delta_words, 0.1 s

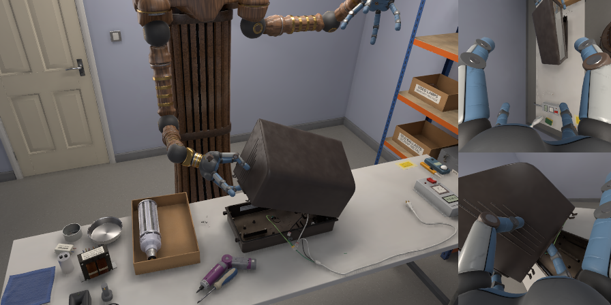R 61 885 1155, 95 25 -21, -27 96 -8, 76, tips 0 -43 178, 146 0 157, 1 52 180, -146 0 157. L 595 390 1550, -32 69 -64, -82 13 55, 195, tips 0 110 179, 110 0 179, 0 -110 179, -110 0 179. Camera 1197, 0 55 83, 100 -1 0

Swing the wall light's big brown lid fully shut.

R left 7 down 16 near 2 tipright 2 close 13t500503499i498500501m499487497r502500501 L away 1
